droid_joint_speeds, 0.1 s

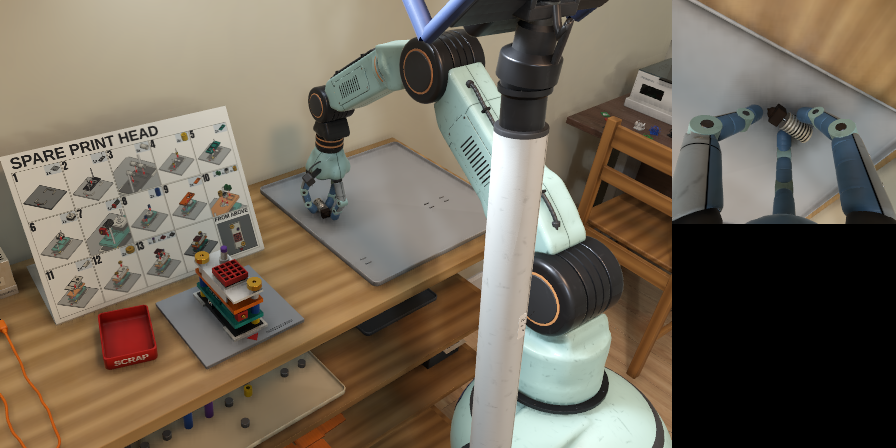R joints 6 40 79 1 52 -1, 571 -58 27, 0 0 -100, 100 -10 0, 34, tips 0 -36 147, 22 13 150, -12 7 146. Torso joints 251. Base. Camera -354 725 826, 61 -54 -57, -63 -77 6

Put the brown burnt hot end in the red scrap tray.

[0.00, -0.03, -0.01, 0.00, 0.04, 0.00, 0.78, 0.000, 0.000, 0.000, 0.000, 0.000, 0.000, -0.015, 0.013, -0.002, 0.000, 0.000, 0.000, 0.00]
